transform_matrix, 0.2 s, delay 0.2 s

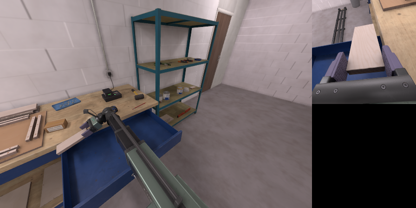R 694 154 956, 2 93 -37, 100 -2 0, 69. Base. Camera 24 112 1458, 65 -55 -52, -65 -76 0
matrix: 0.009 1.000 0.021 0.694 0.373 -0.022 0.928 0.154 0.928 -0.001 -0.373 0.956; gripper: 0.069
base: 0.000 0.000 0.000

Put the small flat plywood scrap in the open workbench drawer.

matrix: 0.005 1.000 0.014 0.693 0.412 -0.015 0.911 0.152 0.911 0.001 -0.412 0.949; gripper: 0.060
